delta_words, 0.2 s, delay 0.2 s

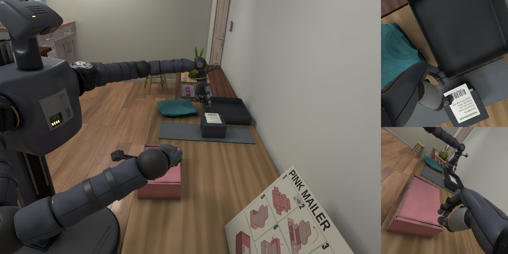R -42 499 592, 7 94 33, 19 -34 92, 3, tips 15 38 125, 24 55 126, 6 56 125, -10 40 67, -21 39 60. L 147 526 1194, 31 64 -70, 5 -75 -67, 30, tips 15 -25 124, 24 -70 126, 6 -69 125, -10 -40 66, -22 -39 60. Base. Camera 1428, 4 50 87, 100 -8 0

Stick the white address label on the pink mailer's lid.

R right 0 close 1t500500500i500499500m500500500r499500499l500500500 L right 10 down 22 near 25 tipaway 0 close 1t500500500i500500500m500500500r500500499l500500500 B500500500
